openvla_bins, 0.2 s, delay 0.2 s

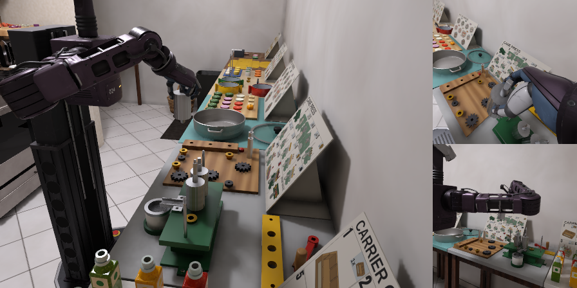R -96 -139 857, -13 64 76, 96 -10 25, 42, tips 13 11 105, 20 65 105, 5 66 106, -9 36 47, -18 35 42. Base. Camera 1408, 2 -90 -43

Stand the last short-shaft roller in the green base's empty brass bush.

130 149 89 127 123 127 87 128 128 128 128 128 128 128 128 128 128 128 128 128 128 128 128 128 128
